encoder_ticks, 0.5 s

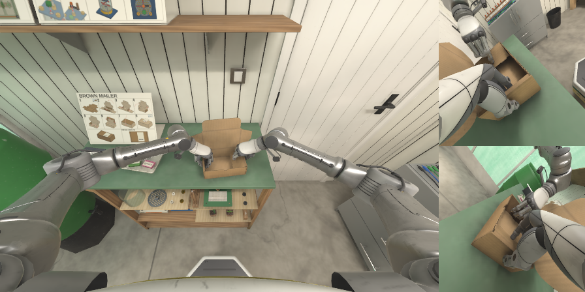R joints 40 45 -52 100 84 -48 -57, 615 -111 57, 25 16 -96, -11 98 14, 25, tips 14 23 134, 16 81 136, 7 47 80, -11 43 72. L joints 49 41 -65 98 78 -54 -31, 592 80 35, 0 6 -100, -5 100 6, 3, tips 17 -40 134, 26 -60 135, 7 -59 135, -11 -58 131. Torso joints 858. Base. Head 0 48. Camera 134 -1 694, 67 0 -74, 0 -100 0
2502,2560,1452,3189,3002,1500,1400,25,14,23,134,16,81,136,7,47,80,-11,43,72,2606,2512,1312,3159,2934,1436,1696,3,17,-40,134,26,-60,135,7,-59,135,-11,-58,131,858,0,0,2048,2048,2593

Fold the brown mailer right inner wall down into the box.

2515,2549,1404,3216,2858,1486,1497,7,15,29,133,17,77,135,7,47,73,-11,43,65,2604,2511,1311,3154,2935,1437,1693,0,19,-73,118,22,-45,128,6,-51,131,-11,-51,128,857,0,0,2048,2048,2593
